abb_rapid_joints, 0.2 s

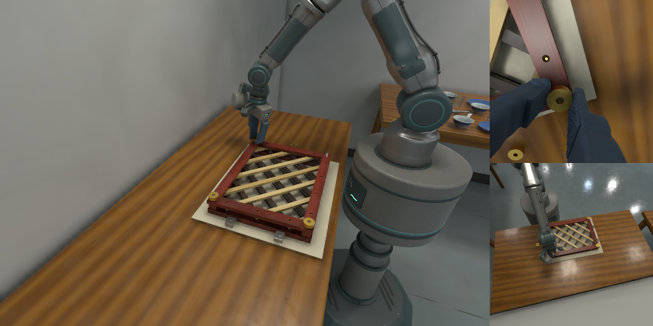R joints 19 31 112 -6 32 133, 515 -184 77, 5 -8 -100, 54 -84 9, 26. Torso joints 202. Base. Camera 585 742 576, -3 -83 -56, -100 3 2
MoveAbsJ [19.3,31.3,112.5,-6.1,32.2,133.1], vmax, fine, tool0;
g_MoveTo 25.9;
Set_torso [202.1];
Set_base [0.0,0.0,0.0];

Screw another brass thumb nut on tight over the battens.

MoveAbsJ [18.9,31.6,111.8,-8.8,34.1,158.7], vmax, fine, tool0;
g_MoveTo 16.7;
Set_base [0.0,0.1,0.0];
